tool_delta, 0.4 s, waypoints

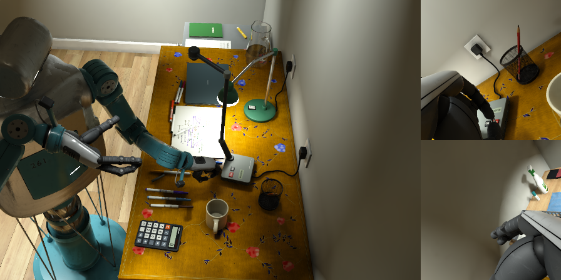R -168 711 627, 81 17 56, 49 34 -80, 96, tips 15 -12 123, 21 106 124, 4 106 125. L 44 1214 899, 21 97 8, -91 23 -36, 2, tips 18 -34 106, 19 -57 108, 6 -44 63. Camera 2091, 3 74 67, 100 -4 0

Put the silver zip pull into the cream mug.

R500500500 L582512495524500500499t501496498i500505498m500500500
